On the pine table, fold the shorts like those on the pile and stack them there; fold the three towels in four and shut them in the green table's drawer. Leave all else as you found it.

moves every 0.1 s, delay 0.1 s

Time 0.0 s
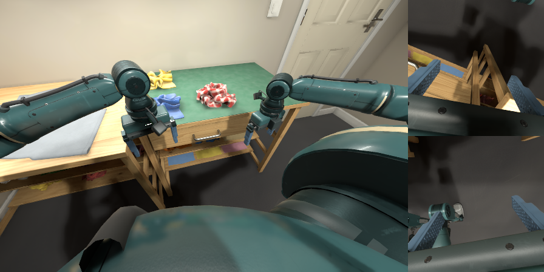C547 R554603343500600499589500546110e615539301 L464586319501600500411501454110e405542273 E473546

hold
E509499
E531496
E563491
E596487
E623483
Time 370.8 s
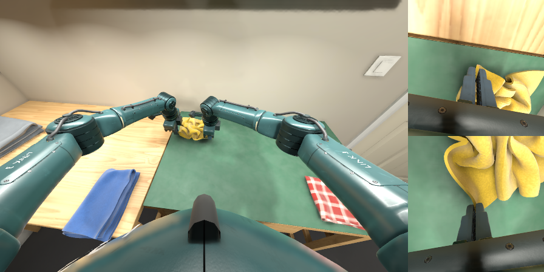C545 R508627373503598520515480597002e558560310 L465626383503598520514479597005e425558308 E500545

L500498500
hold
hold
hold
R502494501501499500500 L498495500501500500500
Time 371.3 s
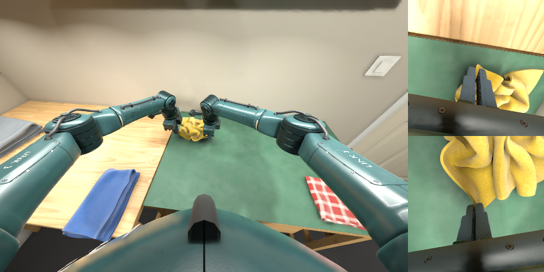C545 R508627374503598520515480597002e558559310 L465625383503598520514479597005e425558308 E500545

R503487502502499500500 L497488499502499500500
R505478503504498500500 L495480497503498499500
R506473502504498499500 L494474496504498499500
R507470502504498499500 L493471496504498500500
R507470501505498500500 L495472496504498500500
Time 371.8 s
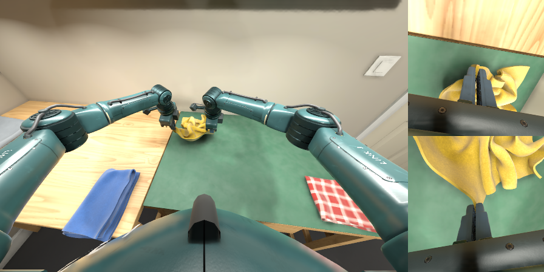C545 R511614375503596526511473596002e565554311 L462614381503596527511473596005e416553306 E500545

R508470501505498500500e517483501 L496472496505499499500e483485496
R508470500505498499500 L497471495505499499500
R507470499506499499500 L498471495505499499500
R507471497507499499500 L499471495506499499500
R507471496507499499500 L498472495507499500500
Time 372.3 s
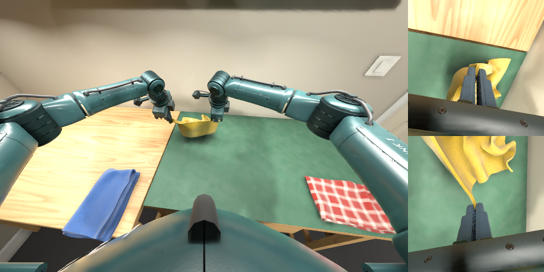C545 R515598374503593537508462592002e574546310 L460598379503593537508463593005e407545303 E500545

R507471494506499500500 L498471495507500500500
R506472493506500500500 L499471494506500499500
R506472492507500499500 L499471493506499499500
R506471492507499499500e513485496 L498472492507499499500
R506471491507499499500e514485495 L499471492507499499500
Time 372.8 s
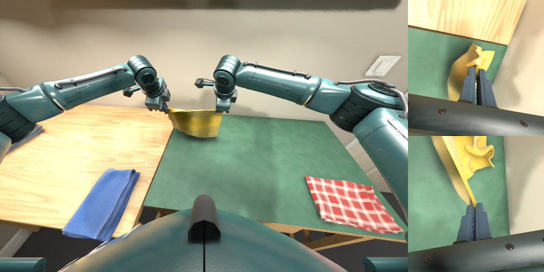C545 R518582370503587549506451587002e583539308 L459582375504587549507451587005e400540299 E500545

R505472490508499499500e512485495 L500472490507499500500
R504473490508499500500e512488495 L500473488508499500500e489489491
R504473489508499500500 L499473486508499500500
R504473487508499499500 L500473484508499500500
R504475486508499499500 L501475483507498499500
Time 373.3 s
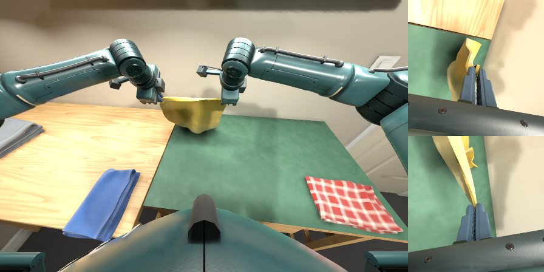C545 R520566364503579562504438578002e589532305 L460566367504579562505438578005e394534295 E500545

R504476486508499499500 L500476483507498499500
R504476485508499499500 L500476482508498500500
R504477484507499499500 L500477481508498500500
R504479483507499499500 L500478480507498500500
R504481484507499499500 L500480480507498501500
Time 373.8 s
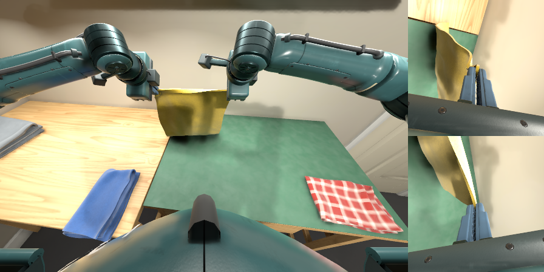C545 R522553355501569573501427569002e594527302 L460553357503569573501427569005e390531291 E500545

R503486488506499500500 L500486485505498501500
R502491493 L499492491503498500500
R502496497501500499500 L499497496
L498499499
hold
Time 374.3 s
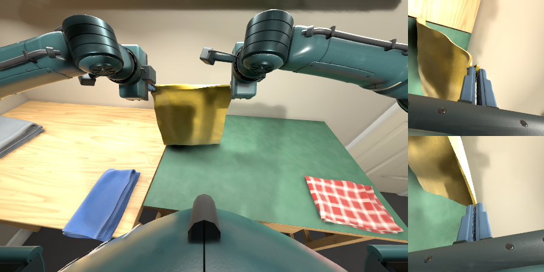C545 R522548351500564577500423564002e596525301 L461548352501564577500423564005e389529290 E500545

hold
hold
hold
hold
hold
